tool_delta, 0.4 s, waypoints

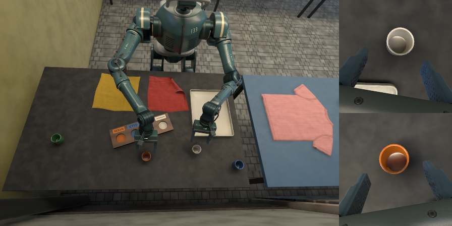R -46 916 199, 0 87 -50, -100 0 -1, 78. L 240 904 252, -6 87 -48, -99 -1 12, 77. Base. Camera 1796, 7 91 41, 100 -8 0

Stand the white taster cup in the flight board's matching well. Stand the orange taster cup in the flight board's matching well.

R500500500 L506508513500502501500 B500500500
